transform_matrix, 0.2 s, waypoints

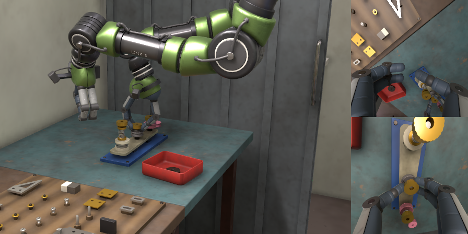R 563 -29 74, 18 4 -98, 97 18 18, 18, tips 0 -17 143, 12 18 146, -12 19 146. L 600 200 154, 0 0 -100, 73 -68 0, 19, tips 0 19 130, 12 -17 130, -12 -17 131. Base. Camera -100 1277 560, 37 -88 -30, -92 -39 2
right matrix: -0.185 0.967 0.177 0.563 0.983 0.181 0.036 -0.029 0.003 0.181 -0.984 0.074; gripper: 0.018; thumb: 0.000 -0.017 0.143; index: 0.012 0.018 0.146; middle: -0.012 0.019 0.146
left matrix: 0.679 0.734 0.000 0.600 0.734 -0.679 0.001 0.200 0.001 -0.001 -1.000 0.154; gripper: 0.019; thumb: 0.000 0.019 0.130; index: 0.012 -0.017 0.130; middle: -0.012 -0.017 0.131
base: 0.000 0.000 0.000

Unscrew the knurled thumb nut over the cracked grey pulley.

right matrix: -0.754 0.647 0.116 0.566 0.657 0.743 0.129 -0.031 -0.002 0.174 -0.985 0.075; gripper: 0.003; thumb: 0.000 0.022 0.117; index: 0.012 -0.016 0.127; middle: -0.012 -0.017 0.127
left matrix: 0.679 0.734 0.000 0.600 0.734 -0.679 0.001 0.199 0.001 -0.001 -1.000 0.154; middle: -0.012 -0.017 0.130
